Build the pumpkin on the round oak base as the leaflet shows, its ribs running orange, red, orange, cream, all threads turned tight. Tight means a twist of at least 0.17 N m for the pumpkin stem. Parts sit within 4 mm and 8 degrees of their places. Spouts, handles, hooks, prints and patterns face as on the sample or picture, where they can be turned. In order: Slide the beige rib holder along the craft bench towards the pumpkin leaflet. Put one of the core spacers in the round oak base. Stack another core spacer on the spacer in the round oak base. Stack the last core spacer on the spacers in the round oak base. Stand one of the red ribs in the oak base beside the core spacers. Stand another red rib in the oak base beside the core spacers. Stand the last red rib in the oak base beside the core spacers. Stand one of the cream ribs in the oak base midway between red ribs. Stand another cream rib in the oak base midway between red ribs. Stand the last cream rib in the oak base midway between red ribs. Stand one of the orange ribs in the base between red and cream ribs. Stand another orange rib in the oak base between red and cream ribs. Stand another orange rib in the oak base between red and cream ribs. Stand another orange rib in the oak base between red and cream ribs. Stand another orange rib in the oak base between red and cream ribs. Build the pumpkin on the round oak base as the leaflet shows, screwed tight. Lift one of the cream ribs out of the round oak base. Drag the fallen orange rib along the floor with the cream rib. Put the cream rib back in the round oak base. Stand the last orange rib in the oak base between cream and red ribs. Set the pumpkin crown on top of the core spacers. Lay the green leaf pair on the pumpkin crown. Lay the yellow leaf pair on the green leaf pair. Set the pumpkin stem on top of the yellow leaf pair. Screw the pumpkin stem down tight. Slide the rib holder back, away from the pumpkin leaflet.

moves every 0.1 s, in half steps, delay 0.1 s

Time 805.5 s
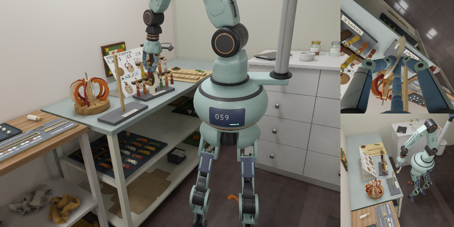C524 R469578566485598511453503412001t500489646i505503646m493503646e523453520

B492462501
B492462501
B493463500
B493464500
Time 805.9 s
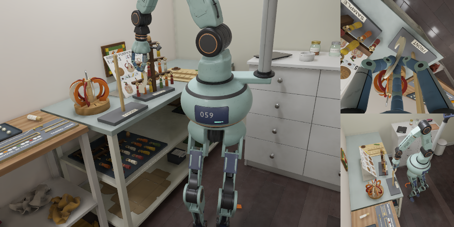C524 R454578574485598511453503412001t500489646i505503646m493503646e508453528

B493466500
B493468500
B494471500
B495474501
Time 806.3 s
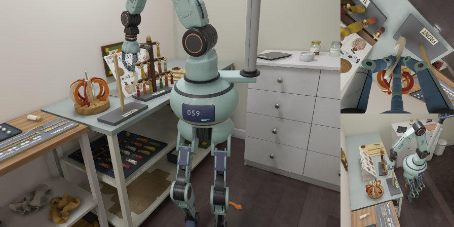C524 R442578580485598511453503412001t500489646i505503646m493503646e498453533

B495477501
B496480500
B497484500
B498489500
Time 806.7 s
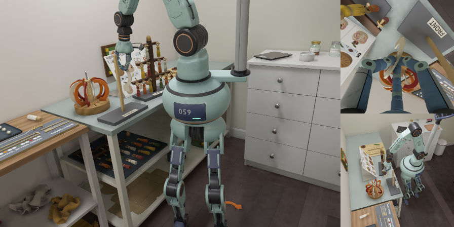C524 R433578585485598511453503412001t500489646i505503646m493503646e487453539

B498493500
hold
hold
hold
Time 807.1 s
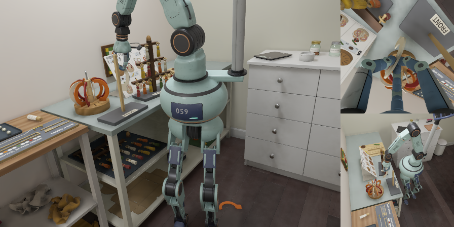C524 R431578585485598511453503412001t500489646i505503646m493503646e486453540

hold
hold
hold
R486494490
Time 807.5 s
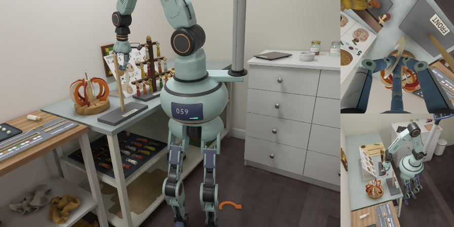C524 R432578585485598511453503412001t500489646i505503646m493503646e486453540

R469486477498498498500
R448478463493496497500
R432474454
R418476455496498501500
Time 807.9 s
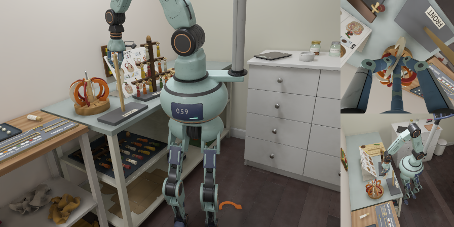C524 R423574579487599508454501411001t500489646i505503646m493503646e484454538

R407484459498498500500
R406506477502498502500
R411526495505498503500
R436542504505498503500
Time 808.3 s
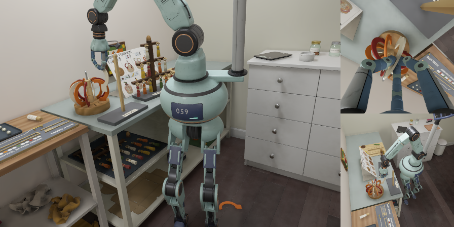C524 R404573573486599509456502410001t500489646i505503646m493503646e475457537

R463552507
R485550505502500502500
R494538503
R500520500
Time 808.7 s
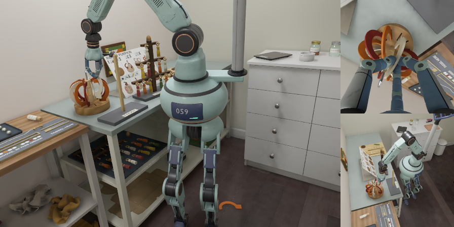C524 R396584574486598511456503410001t500489646i505503646m493503646e464465540

hold
hold
hold
R500502500
R500506500
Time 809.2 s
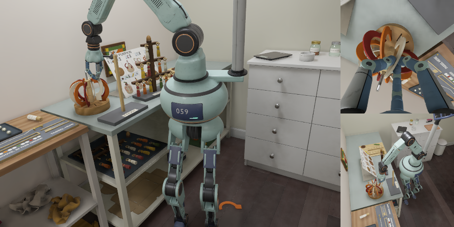C524 R397585574485598511456503410001t500489646i505503646m493503646e463465540

R502508500
R502510500
R502510500
R502512500
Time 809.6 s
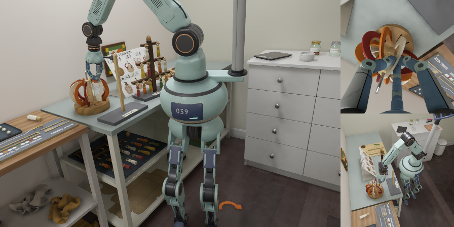C524 R397587574485598511456503410001t500489646i505503646m493503646e462466540

R500512500
R500512500
R500510502
R502510500
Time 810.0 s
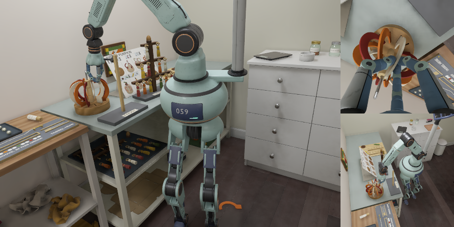C524 R397589574485598511456503410001t500489646i505503646m493503646e461467540

R500510500
R500510500
R500510500
R500510500
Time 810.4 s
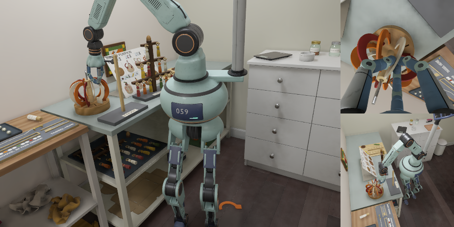C524 R397591574485598511456503410001t500489646i505503646m493503646e460468541

R500510500
R500512500
R500512500
R500510500
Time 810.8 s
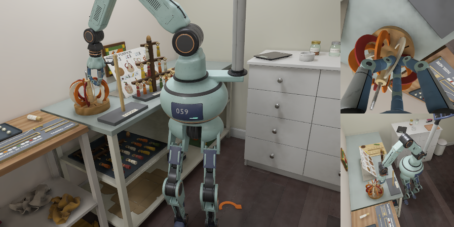C524 R397593574485598511456503410001t500489646i505503646m493503646e459469541

R500510500
R500500500
hold
hold
